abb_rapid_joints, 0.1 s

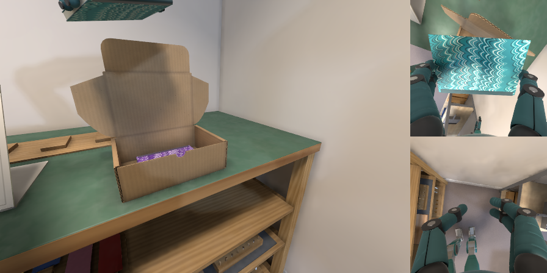R joints 83 54 -63 116 -117 98 -11, 489 -158 973, 39 -15 -91, -7 -99 13, 40, tips 0 -30 146, 12 28 146, -12 28 147. L joints 94 118 -49 124 -64 100 46, 302 399 1186, 23 7 -97, 96 17 24, 126, tips 0 80 142, 12 -81 142, -12 -81 142. Torso joints 475. Base. Head 46 20. Camera 172 67 1068, 65 67 -35, 72 -70 0
T_ROB_R: MoveAbsJ [82.6,54.1,-62.7,116.1,-116.7,97.5,-11.5], vmax, fine, tool0;
T_ROB_R: g_MoveTo 40.4;
T_ROB_R: Set_thumb [0.0,-29.5,145.8];
T_ROB_R: Set_index [11.5,28.0,146.4];
T_ROB_R: Set_middle [-11.5,27.9,146.8];
T_ROB_L: MoveAbsJ [93.8,117.7,-48.6,124.4,-63.9,100.1,46.5], vmax, fine, tool0;
T_ROB_L: g_MoveTo 126.1;
T_ROB_L: Set_thumb [0.0,80.2,142.4];
T_ROB_L: Set_index [11.5,-80.6,142.2];
T_ROB_L: Set_middle [-11.5,-81.0,142.4];
Set_torso [475.1];
Set_base [0.0,0.0,0.0];
Set_head [45.9,20.5];

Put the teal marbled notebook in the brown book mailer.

T_ROB_R: MoveAbsJ [82.6,54.2,-62.7,116.2,-116.7,97.5,-11.4], vmax, fine, tool0;
T_ROB_R: g_MoveTo 40.5;
T_ROB_R: Set_thumb [0.0,-29.9,145.9];
T_ROB_R: Set_index [11.5,28.1,146.3];
T_ROB_R: Set_middle [-11.5,28.0,146.7];
T_ROB_L: MoveAbsJ [91.1,107.8,-48.5,125.9,-66.6,101.5,49.4], vmax, fine, tool0;
T_ROB_L: Set_thumb [0.0,57.8,149.6];
T_ROB_L: Set_index [11.5,-65.3,148.0];
T_ROB_L: Set_middle [-11.5,-60.4,150.3];
Set_base [0.1,0.0,0.0];
